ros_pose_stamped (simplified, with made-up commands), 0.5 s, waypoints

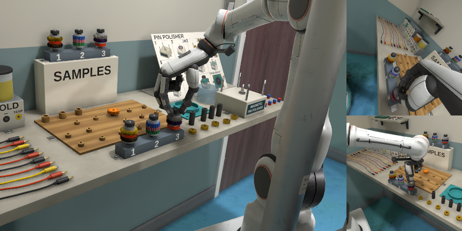R 502 26 96, -2 0 -100, 39 92 -1, 18, tips 21 45 176, 33 83 177, 9 86 178, -14 57 89, -30 57 80. Base. Camera -359 558 463, 80 -49 -36, -49 -87 10
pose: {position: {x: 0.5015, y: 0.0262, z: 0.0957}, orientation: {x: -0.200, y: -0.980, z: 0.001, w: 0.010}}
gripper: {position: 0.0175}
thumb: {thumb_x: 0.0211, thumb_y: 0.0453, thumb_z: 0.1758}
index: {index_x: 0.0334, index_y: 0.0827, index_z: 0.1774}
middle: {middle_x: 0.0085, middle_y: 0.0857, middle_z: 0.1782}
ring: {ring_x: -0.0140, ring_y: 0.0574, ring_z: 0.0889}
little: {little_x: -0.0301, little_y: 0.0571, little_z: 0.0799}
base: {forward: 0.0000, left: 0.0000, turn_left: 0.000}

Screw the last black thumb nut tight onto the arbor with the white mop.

pose: {position: {x: 0.5005, y: 0.0253, z: 0.0953}, orientation: {x: -0.510, y: -0.860, z: 0.003, w: 0.004}}
gripper: {position: 0.0025}
thumb: {thumb_x: 0.0233, thumb_y: 0.0617, thumb_z: 0.1711}
index: {index_x: 0.0317, index_y: 0.0744, index_z: 0.1746}
middle: {middle_x: 0.0081, middle_y: 0.0755, middle_z: 0.1742}
ring: {ring_x: -0.0138, ring_y: 0.0590, ring_z: 0.0811}
little: {little_x: -0.0301, little_y: 0.0592, little_z: 0.0737}
base: {forward: 0.0001, left: -0.0001, turn_left: 0.000}
